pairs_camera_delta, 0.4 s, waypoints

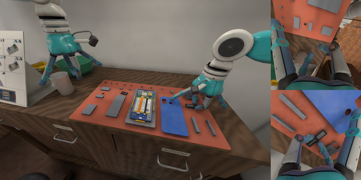R 240 57 356, 0 80 60, 20 -59 78, 18, tips 0 -16 123, 96 0 108, 0 15 123, -95 0 110. L -209 -55 322, 0 80 59, 75 40 -54, 22, tips 0 17 123, 96 0 109, 0 -18 123, -92 0 112. Base. Camera 292, 0 -80 -60

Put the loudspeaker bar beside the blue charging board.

R: position x=+0 y=+0 z=+0 grip=-16 thumb thumb_x=+0 thumb_y=+7 thumb_z=-2 index index_x=-1 index_y=+0 index_z=+1 middle middle_x=+0 middle_y=-9 middle_z=-3 ring ring_x=-1 ring_y=+0 ring_z=-1 | L: position x=+0 y=+0 z=+0 grip=-1 thumb thumb_x=+0 thumb_y=+0 thumb_z=+0 index index_x=-1 index_y=+0 index_z=+0 ring ring_x=-4 ring_y=+0 ring_z=-4
